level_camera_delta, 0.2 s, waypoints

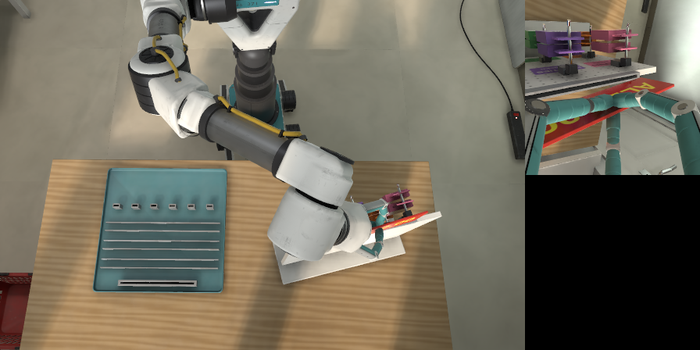R 218 742 129, 56 81 14, 80 -50 -32, 0, tips 0 -4 199, 5 2 199, -8 5 200. Base. Camera 1139, 0 95 30, 100 0 0

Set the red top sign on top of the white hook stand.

R499501501502502501513t500515494i483490491m519487491
